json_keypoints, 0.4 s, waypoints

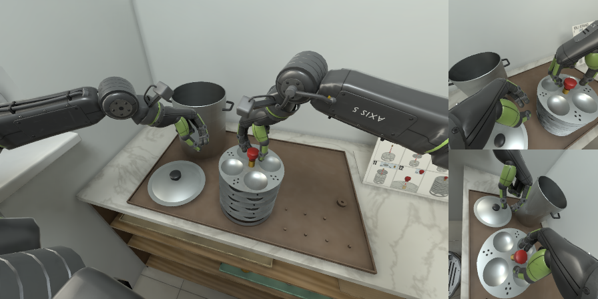R 453 107 1105, -10 -15 -98, 55 81 -18, 40, tips 15 19 124, 24 74 125, 7 74 125, -10 40 66, -21 39 59. L 432 251 1098, -1 -49 -87, -100 1 0, 12, tips 15 -33 125, 24 -60 125, 6 -60 125, -10 -40 66, -22 -39 59. Base. Camera 99 36 1440, 67 29 -68, 40 -92 0
{"right": {"points": [466.0, 124.2, 1223.3, 436.9, 82.1, 1110.7, 470.1, 131.0, 1099.9], "thumb": [14.7, 19.1, 124.4], "index": [23.9, 74.0, 125.3], "middle": [6.6, 74.3, 125.0], "ring": [-9.8, 40.4, 65.7], "little": [-21.3, 38.6, 59.1]}, "left": {"points": [433.1, 310.8, 1202.5, 416.2, 251.6, 1098.2, 448.5, 251.4, 1098.1], "thumb": [15.2, -32.9, 124.8], "index": [23.7, -60.3, 125.3], "middle": [6.0, -60.1, 125.5], "ring": [-9.9, -40.1, 65.8], "little": [-21.7, -39.4, 59.2]}, "base": [0.0, 0.0, 0.000]}

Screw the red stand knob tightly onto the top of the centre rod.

{"right": {"points": [466.4, 124.8, 1223.2, 441.2, 88.7, 1109.2, 466.5, 125.9, 1101.0], "thumb": [14.8, 26.7, 124.4], "index": [23.9, 65.2, 125.4], "middle": [6.6, 67.3, 125.0], "ring": [-9.8, 40.4, 65.2], "little": [-20.8, 38.7, 58.9]}, "left": {"points": [433.4, 310.7, 1202.4, 416.2, 251.5, 1098.1, 449.0, 251.3, 1098.0], "thumb": [15.4, -33.0, 124.8], "index": [23.7, -60.5, 125.4], "ring": [-9.9, -40.2, 65.3], "little": [-21.5, -39.0, 59.2]}, "base": [0.1, -0.2, 0.000]}
